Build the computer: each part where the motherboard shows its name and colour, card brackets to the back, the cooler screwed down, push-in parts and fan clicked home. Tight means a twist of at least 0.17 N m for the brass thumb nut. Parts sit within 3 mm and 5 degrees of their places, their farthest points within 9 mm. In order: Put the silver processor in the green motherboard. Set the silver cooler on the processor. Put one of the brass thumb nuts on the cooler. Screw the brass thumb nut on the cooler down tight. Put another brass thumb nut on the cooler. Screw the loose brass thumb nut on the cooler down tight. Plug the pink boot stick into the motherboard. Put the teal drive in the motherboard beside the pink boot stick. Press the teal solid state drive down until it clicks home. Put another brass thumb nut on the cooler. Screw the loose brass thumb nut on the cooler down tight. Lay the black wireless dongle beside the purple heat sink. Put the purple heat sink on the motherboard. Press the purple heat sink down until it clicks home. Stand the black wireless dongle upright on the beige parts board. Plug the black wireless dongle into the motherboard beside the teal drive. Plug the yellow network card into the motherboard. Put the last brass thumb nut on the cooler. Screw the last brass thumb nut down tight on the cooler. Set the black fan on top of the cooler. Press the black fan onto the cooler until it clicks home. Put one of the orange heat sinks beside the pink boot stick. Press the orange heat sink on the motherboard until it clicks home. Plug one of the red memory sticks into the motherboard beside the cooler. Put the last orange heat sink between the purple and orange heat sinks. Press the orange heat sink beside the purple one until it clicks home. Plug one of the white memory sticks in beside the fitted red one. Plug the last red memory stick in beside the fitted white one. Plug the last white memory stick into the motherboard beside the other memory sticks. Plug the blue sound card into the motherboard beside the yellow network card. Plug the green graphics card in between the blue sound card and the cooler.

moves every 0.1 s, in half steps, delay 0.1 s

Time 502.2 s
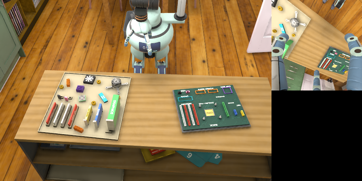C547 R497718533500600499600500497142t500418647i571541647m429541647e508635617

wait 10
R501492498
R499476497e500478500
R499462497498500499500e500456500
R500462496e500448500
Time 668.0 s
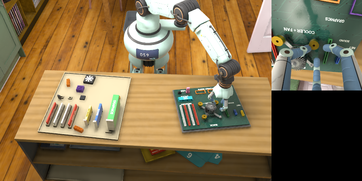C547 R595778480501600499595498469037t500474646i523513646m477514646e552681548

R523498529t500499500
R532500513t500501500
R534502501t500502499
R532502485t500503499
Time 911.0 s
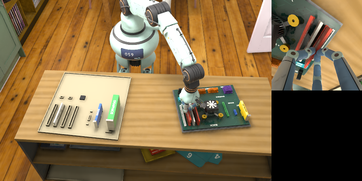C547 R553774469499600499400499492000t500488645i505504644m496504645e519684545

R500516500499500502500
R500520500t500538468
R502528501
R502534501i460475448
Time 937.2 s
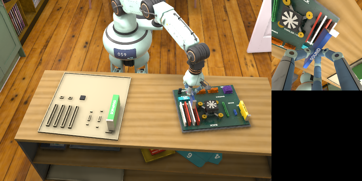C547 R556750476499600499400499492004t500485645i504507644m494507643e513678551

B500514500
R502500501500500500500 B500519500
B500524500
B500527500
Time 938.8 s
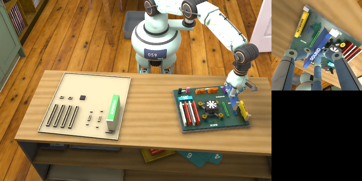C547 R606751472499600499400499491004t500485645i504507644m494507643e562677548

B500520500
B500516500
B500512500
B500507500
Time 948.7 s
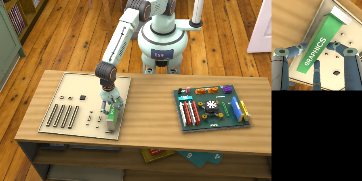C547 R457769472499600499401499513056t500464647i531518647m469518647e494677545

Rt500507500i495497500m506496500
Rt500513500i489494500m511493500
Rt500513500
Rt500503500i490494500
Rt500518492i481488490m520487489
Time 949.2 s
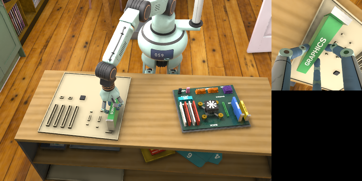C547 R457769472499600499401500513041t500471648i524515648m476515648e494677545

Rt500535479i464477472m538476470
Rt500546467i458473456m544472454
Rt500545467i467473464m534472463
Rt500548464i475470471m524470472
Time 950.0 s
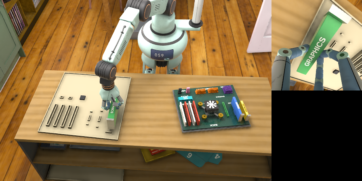C547 R457766472499600499401499513021t500471647i506513641m496513640e495676545

R542438502500498500500t500548466i478469472m520468473
R567446505500496500500i479469473m519468474
R588458505500496500500
R601470506501496498500t500550465i481470474m517468475
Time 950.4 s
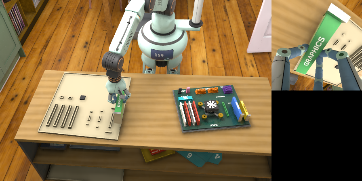C547 R468754472499600499401499511020t500469647i506511641m496511640e500666548

R604480504501496498500
R608484504500496500500i482469476m515468477
R605488505500496500500
R607488506501496498500t500551465i483469476m514468478
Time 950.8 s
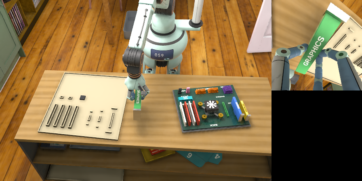C547 R491751473499600499400499508020t500468646i506509641m496510640e512657551

R607486506501494498500
R607486506
R604488504501496498500
R604488504501496498500
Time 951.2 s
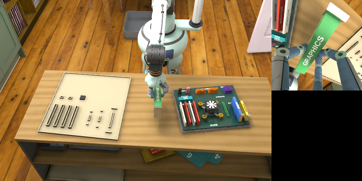C547 R514749473499600499400499504019t500467646i506508641m496508640e523652553

R605488505501496498500t500553464i484471476
R605486505500494500500
R604486504500494500500i484471477m513470479
R605486505501496498500
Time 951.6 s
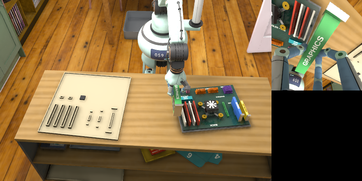C547 R537746474499600499400499500019t500467646i506508641m496508640e533650555

R605488505501496498500
R607488506501496498500
R608488504501496498500
R605488505500496500500
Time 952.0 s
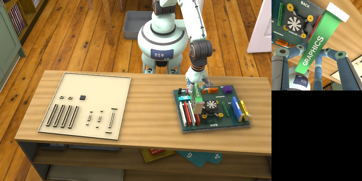C547 R561744475499600499400499498019t500467646i506508641m496508640e543651555

R605488505498494499500
R606488503499494497500
R604490504501496498500
R604496504501496498500
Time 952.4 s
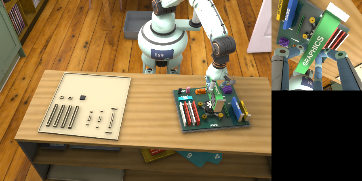C547 R584742476500600499400500494019t500467646i506508641m496508640e553654554

R589506503
R568514503500498500500t500553463i485471478m512470480
R540518503
R516516502
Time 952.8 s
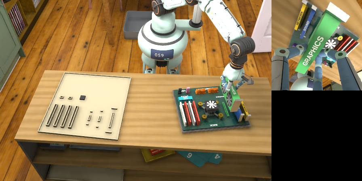C547 R602745476499600500400499492019t500467646i506508641m496508640e563661552

R504508501499500497500
hold
hold
hold
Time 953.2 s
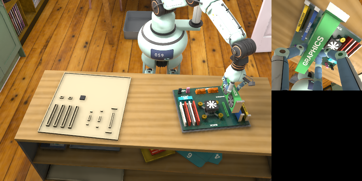C547 R603747477500600499400500492019t500467646i506508641m496508640e564662552

R496504499
R494514498499502497500
R494526500500502496500
R493534502500502494500
R495540502500502496500
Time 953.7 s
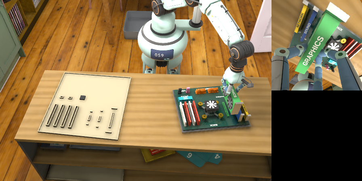C547 R602750476501600499400501492019t500467646i506508641m496508640e564662551

R497538501
R500530500
R500518500
hold
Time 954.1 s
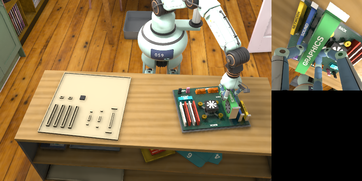C547 R601759476503600499400503493019t500467646i506508641m496508640e564665550

hold
hold
R500498500
hold
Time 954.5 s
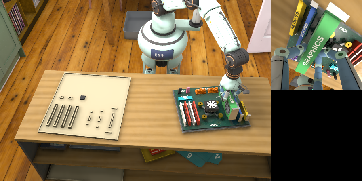C547 R601760476503600499400503493019t500467646i506508641m496508640e564665550

R500504500
R499508502
R499512502
R500512500
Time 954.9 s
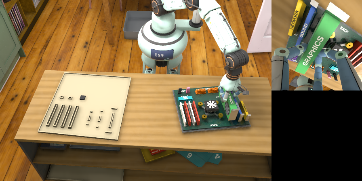C547 R601762476503600499400503493019t500467646i506508641m496508640e564666549

R500514500
R500516500
R500518500
R499520502
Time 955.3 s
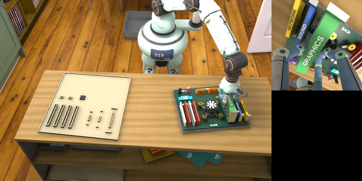C547 R601765476503600499400503493019t500467646i506508641m496508640e564667548

R499530502
R502538501
R502544501t500552470i470479466m529479466
R501546503503500503500
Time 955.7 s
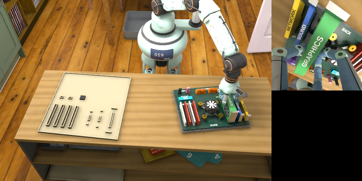C547 R601767476504600497400504493019t500466644i506507640m496508640e564668548

R499544502
Rm527478468
R499530502
R500522500
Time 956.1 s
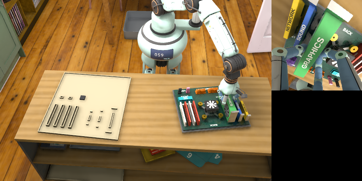C547 R601768476505600497400504493019t500467643i506508639m497509639e565668548

R500510500
R499496502
R499490502
R497486501m528477466
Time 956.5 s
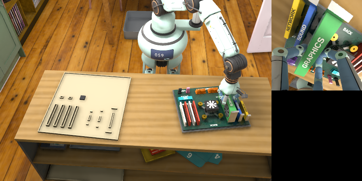C547 R602767476504600499400504493019t500468644i506509640m497509639e565668548

Ri471477465
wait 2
R497492501t500528489i482486485m517486485
Rt500501500i499500500m501500500
R496494500t500497500i502501500m498501500
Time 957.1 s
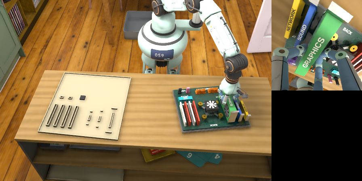C547 R602767476503600499400503493020t500468645i506510641m497510640e565668548

Rt500495500i503501500m497501500
Rt500490500i515507502m484507502
Rt500483501i524510504m475511505
Ri524510504m474509505
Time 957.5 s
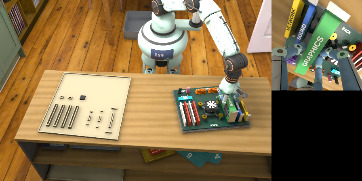C547 R601766476503600499400503493029t500462645i511512642m492512641e565668548

Rt500495501i517506503m481506504
Rt500505500i510503501m489503501
Rt500509500
hold
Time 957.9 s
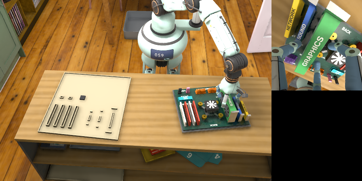C547 R601766476503600499400503493070t500451647i534521646m466521647e565668548

Rt500503500m498500500
R500494500
R499482502
R502464512
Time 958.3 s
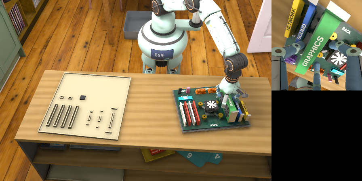C547 R601766476503600499400503493069t500457647i537521646m463522646e565668548

R502448527
R503436546
R506430567
R506424582
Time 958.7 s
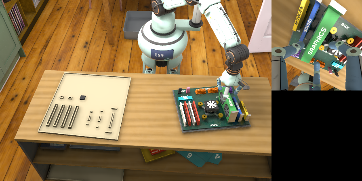C547 R602756482503600499400503493070t500457647i537521646m463521646e563659554

R507428587
R507438580
R505452569
R504470551
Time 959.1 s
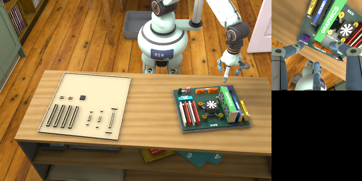C547 R603740500503600498400503493070t500457647i537521646m463521646e560644569

R502486533
R502498516
hold
hold
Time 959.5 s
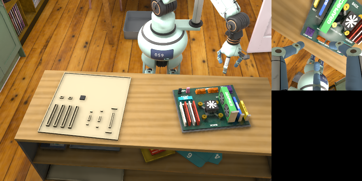C547 R604736508503600498400503493070t500457647i537521646m463521646e558639575

R500500500
hold
hold
hold
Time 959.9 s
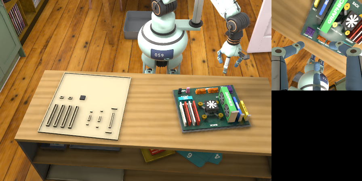C547 R604736508503600499400503493070t500457647i537521646m463521646e558639575

hold
hold
hold
hold
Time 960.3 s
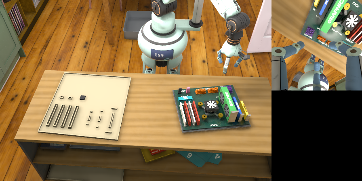C547 R604736508503600499400503493070t500457647i537521646m463521646e558639575

done
